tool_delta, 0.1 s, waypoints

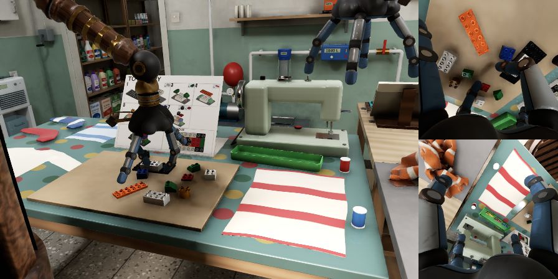R 335 123 747, 0 100 0, -87 0 50, 195, tips 0 -110 179, 109 0 179, 0 109 179, -109 0 179. L -175 393 867, 1 100 -1, -87 1 49, 53, tips 0 36 178, 144 0 160, 0 -36 179, -146 0 157. Camera 1225, -2 35 94, 100 5 0

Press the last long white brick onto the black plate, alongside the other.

R500500500500500500500t500500500 L515486500500500500515t500510501i503500498m500491500r501500501
